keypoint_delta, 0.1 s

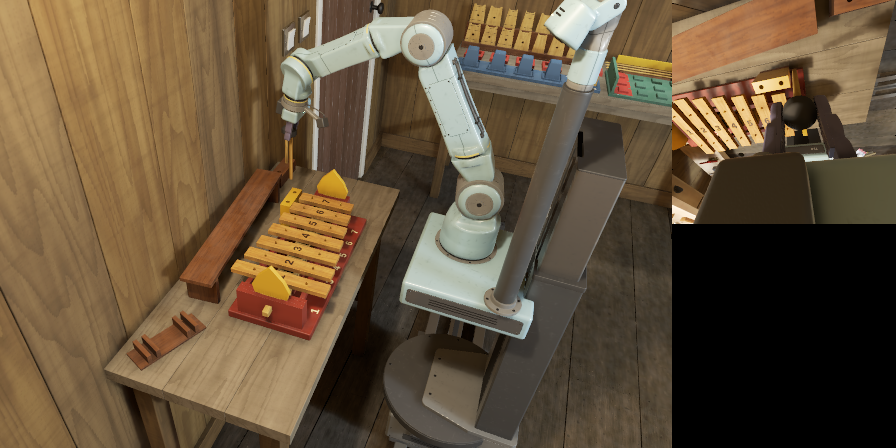R -92 711 1277, -17 98 5, 32 1 95, 30. Base. Camera 979, 3 62 78, 100 -5 0

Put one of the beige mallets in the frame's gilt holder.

R509500473502500506497500491
